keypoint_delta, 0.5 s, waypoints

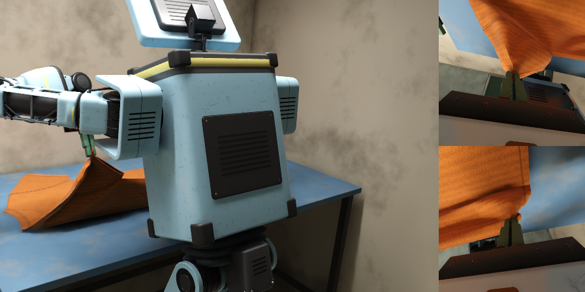R -6 543 1542, 27 90 -34, 77 1 64, 3. L -347 399 1248, 33 86 -40, 77 0 64, 4. Base. Camera 1437, 2 27 96, 100 -8 0

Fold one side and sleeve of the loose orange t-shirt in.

R499499499506500502499500496 L501498500497499496504499502 B500500500
